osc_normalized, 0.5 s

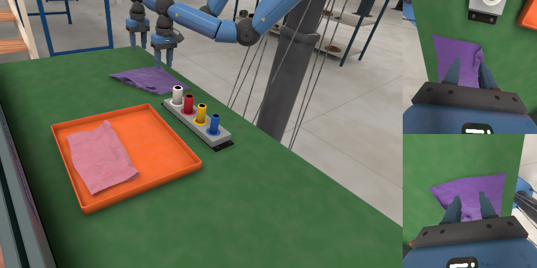R 512 -355 127, 1 0 -100, -98 -17 -1, 42. L 473 -124 128, 1 1 -100, 99 17 1, 42. Base. Camera 849 873 569, -41 -69 -60, -89 45 10

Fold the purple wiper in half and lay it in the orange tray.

[0.002, 0.002, 0.000, 0.000, 0.000, 0.000, 0.10, 0.002, 0.003, -0.003, 0.000, 0.002, 0.013, 0.11, 0.021, 0.019, 0.003]
